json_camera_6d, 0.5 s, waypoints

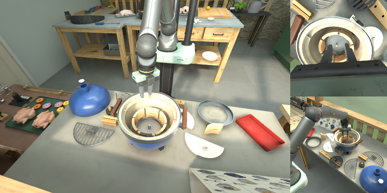R 3 -14 626, -1 75 66, 86 -33 39, 32. Base. Camera 644, -4 -73 -68
{"arm": {"position": [0.003, -0.014, 0.626], "rotation": [-0.507, -0.574, 0.643, 0.862, -0.327, 0.388], "gripper": 0.032}, "base": [0.000, 0.000, 0.000]}

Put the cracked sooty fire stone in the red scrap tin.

{"arm": {"position": [0.000, 0.078, 0.569], "rotation": [-0.897, -0.273, 0.349, 0.443, -0.550, 0.708], "gripper": 0.032}, "base": [0.000, 0.000, 0.000]}
